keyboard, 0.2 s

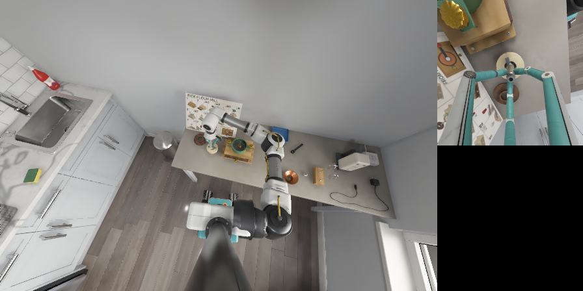R -52 978 445, -1 100 0, -89 -1 -45, 15, tips 0 -13 198, 13 8 199, -12 6 198. Base. Camera 1077, 0 91 41, 100 0 0

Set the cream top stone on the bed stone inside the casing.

> r19 x15 thumb 0 3 -1 index -4 -2 -2 middle 3 -2 -2
